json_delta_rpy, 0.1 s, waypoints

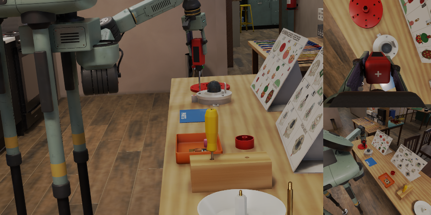R 549 493 1017, 12 17 -98, 89 -46 3, 41. Base. Camera 491 -1420 1291, -5 96 -26, 100 4 -6

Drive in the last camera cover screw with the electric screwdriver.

{"arm": {"position": {"x": 28.8, "y": 31.2, "z": 20.0}, "rotation": {"roll": -0.1, "pitch": 0.1, "yaw": -0.1}, "grip": 0.25}, "base": {"forward": 0.1, "left": -0.3, "turn_left": 0.0}}
